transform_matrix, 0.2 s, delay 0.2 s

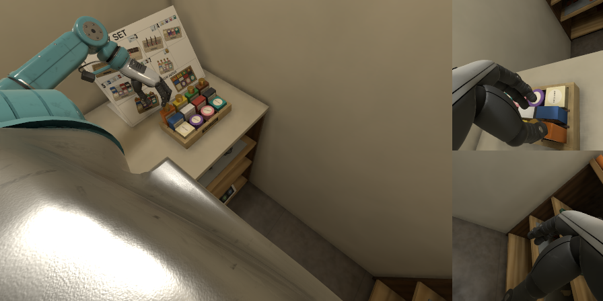R 139 -321 735, 0 0 -100, 88 -48 0, 96, tips 15 -12 123, 21 106 124, 4 106 125. L 296 519 1021, 1 0 -100, -62 79 0, 34, tips 16 -23 124, 24 -71 126, 6 -71 125. Base. Head 40 58. Camera 86 44 1473, 40 34 -85, 65 -76 0
right matrix: 0.478 0.878 -0.004 0.139 0.878 -0.478 -0.002 -0.321 -0.004 -0.002 -1.000 0.735; gripper: 0.096; thumb: 0.015 -0.012 0.123; index: 0.021 0.106 0.124; middle: 0.004 0.106 0.125
left matrix: -0.788 -0.616 0.007 0.296 -0.616 0.788 0.003 0.519 -0.007 -0.002 -1.000 1.021; gripper: 0.034; thumb: 0.016 -0.023 0.124; index: 0.024 -0.071 0.126; middle: 0.006 -0.071 0.125
base: 0.000 0.000 0.000
head: 0.702 1.016

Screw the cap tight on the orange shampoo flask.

right matrix: 0.479 0.878 -0.004 0.138 0.878 -0.479 -0.002 -0.321 -0.004 -0.003 -1.000 0.735
left matrix: -0.686 -0.727 -0.006 0.216 -0.727 0.686 0.000 0.499 0.004 0.004 -1.000 1.059; thumb: 0.016 -0.022 0.124; index: 0.024 -0.072 0.126; middle: 0.006 -0.072 0.125
head: 0.699 1.015
